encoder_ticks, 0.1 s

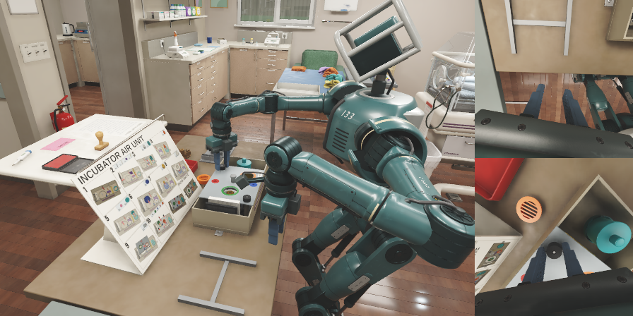R joints 84 16 -80 77 82 -97 107, 516 -43 93, 0 0 -100, -73 -68 0, 30. L joints 112 89 -99 122 -82 101 -166, 328 390 154, -1 -1 -100, -34 -94 1, 33. Torso joints 372. Base. Camera 377 952 630, 7 -89 -45, -100 -9 2
3000,2225,1142,2927,2983,945,3271,30,3325,3062,920,3438,1116,3197,161,33,372,0,0,2048

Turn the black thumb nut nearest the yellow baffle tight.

3002,2226,1138,2926,2987,946,2945,30,3325,3062,920,3438,1116,3197,161,33,371,0,0,2048
